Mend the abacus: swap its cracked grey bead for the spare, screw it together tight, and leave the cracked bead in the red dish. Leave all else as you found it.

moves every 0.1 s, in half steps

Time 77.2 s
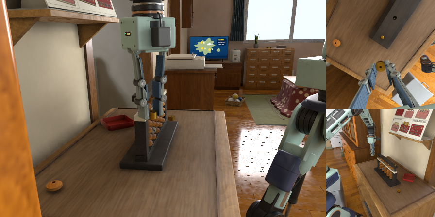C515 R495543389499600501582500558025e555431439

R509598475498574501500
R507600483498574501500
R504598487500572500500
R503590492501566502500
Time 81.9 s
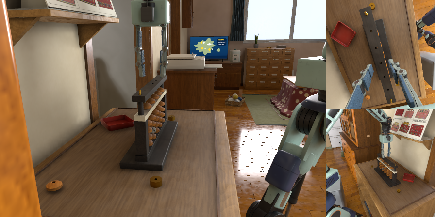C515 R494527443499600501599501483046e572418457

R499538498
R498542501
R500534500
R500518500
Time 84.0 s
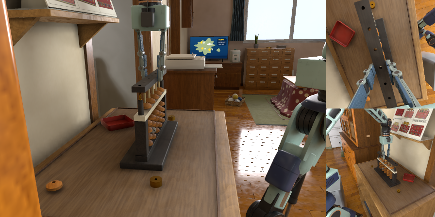C515 R494529443499600501599501484031e571419457

R510464486
R523480470500502500500
R534508457500504500500
R539530450
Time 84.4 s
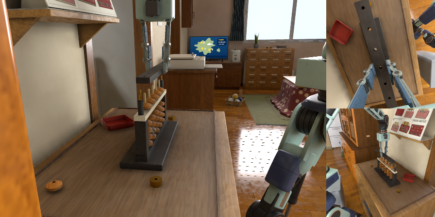C515 R498525437499600501598501482031e575415454

R541548445499502498500e498498488
R544560441499504498500e491502487
R547570439
R545572443500502500500
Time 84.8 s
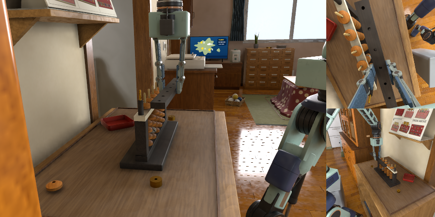C515 R508537425500600501598501480031e573415450

R542574446500504500500
R541576449
R539578450498502501500
R537578454498504501500
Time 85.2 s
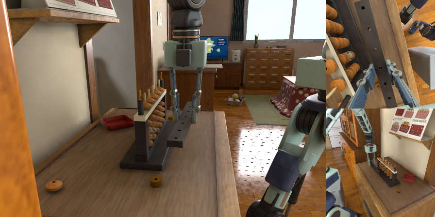C515 R516554413499600500598501478031e567419443

R532578461
R527578466500502500500
R517562477500502500500
R510542488
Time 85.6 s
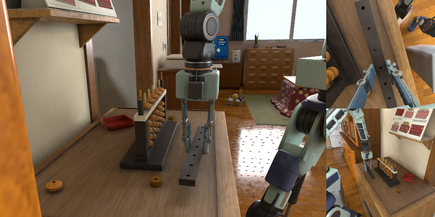C515 R522571406500600500597500476031e559426434

R504520495
hold
hold
hold
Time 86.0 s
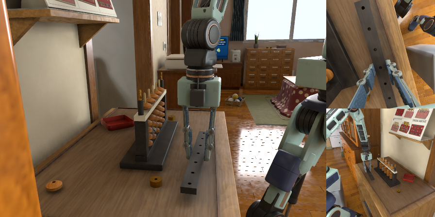C515 R523573405499600500597501476031e558428433

R500510500
R500522500
R500528500
R500522500502500499514
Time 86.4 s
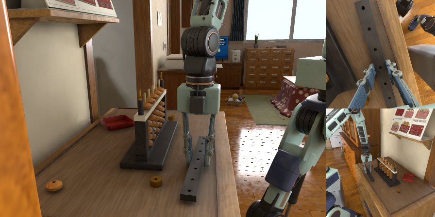C515 R523578405500600500597500476031e556430432

R501514502
hold
hold
hold
hold
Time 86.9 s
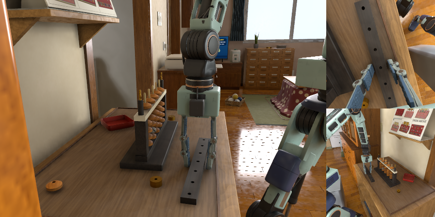C515 R523579405500600501597500476045e555432431

R500488500
R500474500498500501500
R500466500
R500462504
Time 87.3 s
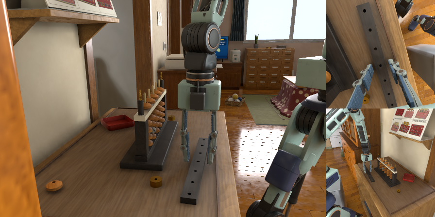C515 R523574405499600500597501476046e557428433

R494450514500498500500
R487438532
R481430546500498500500
R476426553e540468556
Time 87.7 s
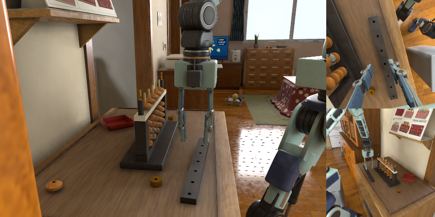C515 R520561411499600500597501477046e564421440

R474422559500496500500
R474426559
R469426561501498497500
R465430563501498497500
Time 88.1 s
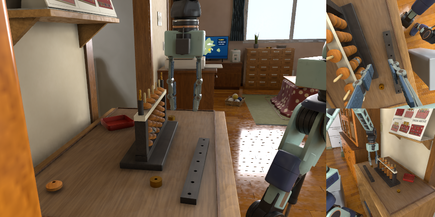C515 R515544425499600500598501479046e574415450

R464434564500496500500
R462440565
R456450566500498500500
R450466564
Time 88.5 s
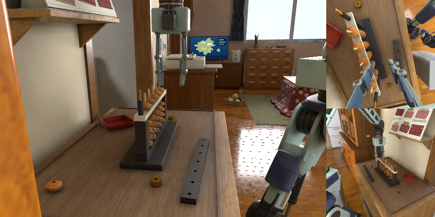C515 R506531439499600500598501481046e578413456

R451492553502498499500
R456514541
R464528526501498502500
R474528516501498502500
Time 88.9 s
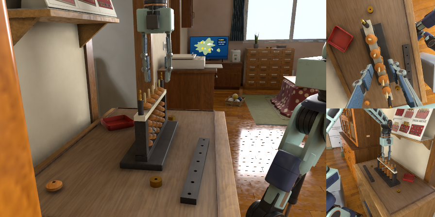C515 R497533449500600500598500483046e572419460

R488516506
R496506500
hold
hold
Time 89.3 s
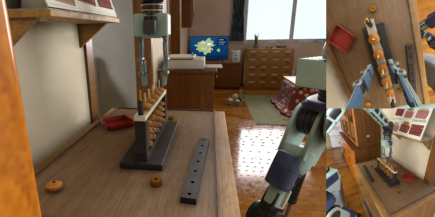C515 R495535450499600501599501483046e570421461

R500516500
R499532498e488516511
R499546498e481520512
R500548500e480520506
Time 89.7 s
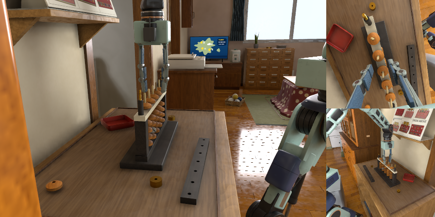C515 R495541449499600501599501483046e568424462

R500540500
R500528500
R500514500
hold
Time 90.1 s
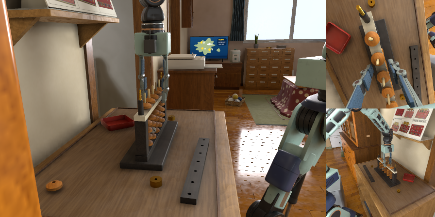C515 R495547449499600501599501483046e565426462

hold
R500500500500500500474
hold
hold
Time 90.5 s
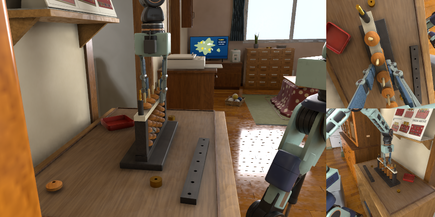C515 R495547449499600501599501483028e565426462

hold
hold
hold
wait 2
R500484500
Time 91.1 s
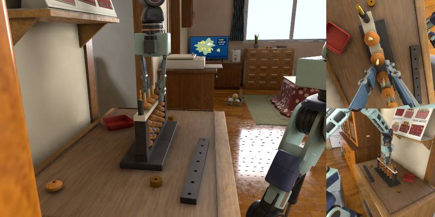C515 R495547449499600501599501483027e565426462

R500470500
R500458500500498500500
R500456500
R500452500
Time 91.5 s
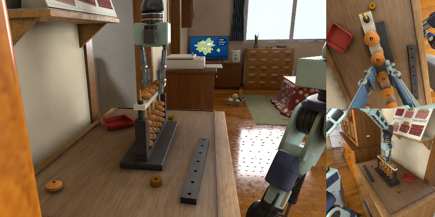C515 R495539449499600501599501483027e568423462

R500454500
R500452500
R500454500
R500460500
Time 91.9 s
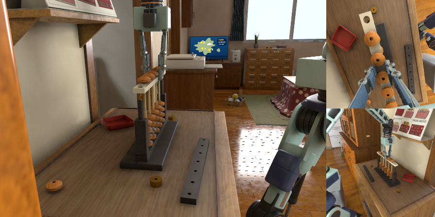C515 R495530449499600501599501484027e572419460

R503468501
R513478502
R522490504500502500500
R531500507
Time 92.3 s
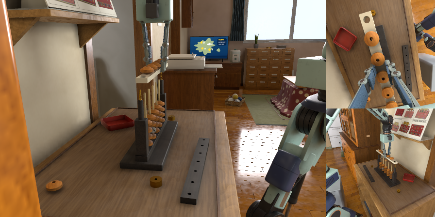C515 R497524450499600501599501483027e576416460

R535508507
R539522506499502498500
R540532508
R541540510500502500500
